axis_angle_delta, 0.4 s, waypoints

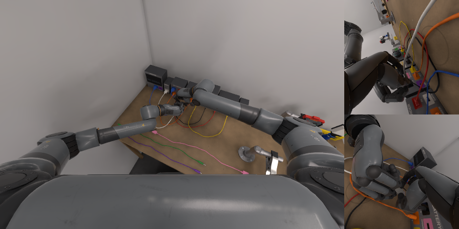R 575 -59 896, 2 5 -100, 63 77 5, 6, tips 17 28 108, 25 57 111, 6 45 64, -13 42 57. L 551 -51 906, 83 -44 -33, 46 89 -3, 1, tips 24 -30 125, 25 -59 122, 6 -35 76, -12 -33 68. Base. Head 0 58. Camera 119 0 1487, 53 0 -85, 0 -100 0

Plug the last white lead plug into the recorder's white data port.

right position: 0.0 -0.1 -0.1; rotation: -0.31 0.07 0.95 0.2; gripper: 0.0; thumb: 0.1 1.0 -0.6; index: -0.1 -1.4 -0.9; middle: 0.0 0.0 0.0; ring: 0.0 0.0 0.0
left position: 0.0 0.0 0.0; rotation: 0.28 -0.52 -0.80 0.1; gripper: 0.0; thumb: 0.1 -3.3 -1.3; index: -0.1 2.0 -1.0; middle: 0.0 0.0 0.0; ring: 0.0 0.0 0.0
base: 0.0 0.0 0.0
